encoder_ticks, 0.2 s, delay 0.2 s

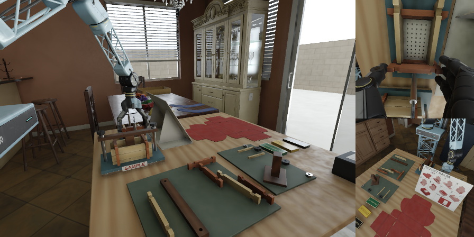R joints -41 48 3 100 -3 33 46, 557 468 95, -1 0 -100, 100 -1 -1, 136, tips 0 -80 176, 30 69 179, 0 79 177, -30 69 179. Torso joints 529. Base. Camera 411 -574 439, 37 88 -29, 92 -40 -4
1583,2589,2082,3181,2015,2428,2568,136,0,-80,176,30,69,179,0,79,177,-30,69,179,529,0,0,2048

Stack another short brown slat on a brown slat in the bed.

1583,2598,2081,3180,2015,2419,2568,121,0,-74,178,30,69,178,0,67,179,-30,69,179,529,0,0,2048
